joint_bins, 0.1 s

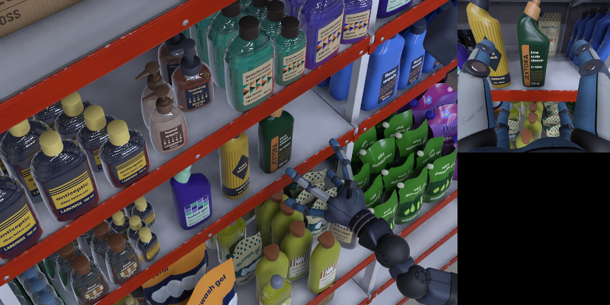R joints -40 -12 122 42 -17 121, 442 92 1236, 100 -1 -3, -2 -71 -70, 150, tips 0 -86 146, 86 0 146, 0 86 146, -86 0 147. Torso joints 601. Base. Camera -199 760 2628, 47 -33 -82, -61 -79 -4

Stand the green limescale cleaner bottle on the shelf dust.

128 128 128 128 128 128 255 128 128 128 128 128 128 128 128 128 128 128 128 128 128 128 128
